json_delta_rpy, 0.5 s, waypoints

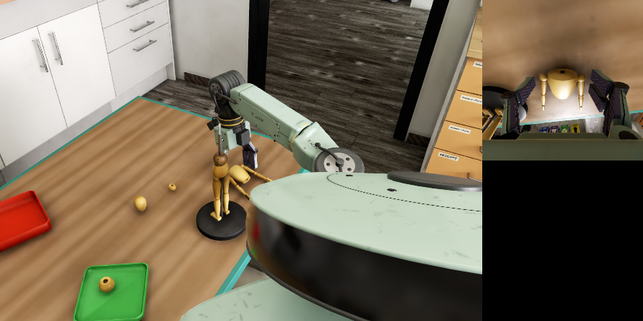R 820 -84 21, -15 -7 -99, 49 -87 -2, 94. Base. Camera 2 191 741, 74 -26 -62, -32 -95 1

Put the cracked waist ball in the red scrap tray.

{"arm": {"position": {"x": -7.3, "y": 14.5, "z": 75.2}, "rotation": {"roll": 0.6, "pitch": -3.1, "yaw": -1.7}, "grip": 0.45}, "base": {"forward": 0.1, "left": -0.1, "turn_left": 0.0}}
